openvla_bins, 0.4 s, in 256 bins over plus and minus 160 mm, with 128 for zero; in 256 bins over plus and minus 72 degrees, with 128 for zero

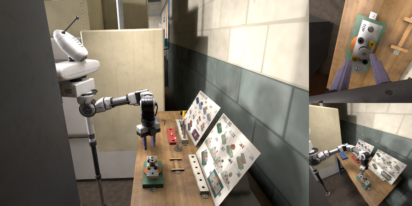R -27 218 1026, 2 95 32, 85 -19 50, 37. Camera 699, -3 -95 -32

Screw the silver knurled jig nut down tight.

102 111 146 128 128 128 234
